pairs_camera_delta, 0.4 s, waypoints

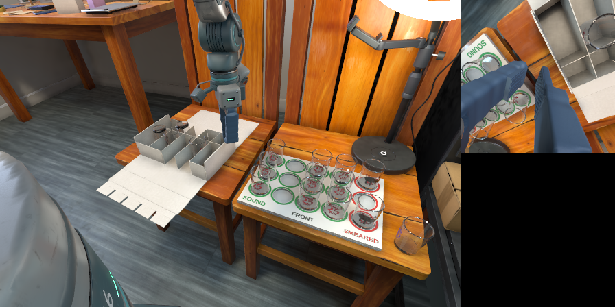R -4 -48 649, 7 82 57, -22 -54 81, 17. Base. Camera 901, -7 -78 -62

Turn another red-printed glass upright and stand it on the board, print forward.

position x=-87 y=-40 z=+61 rotation rx=-1.1 ry=-23.7 rz=-16.8 grip=+15 | base forward=+0 left=+0 turn_left=+0.0
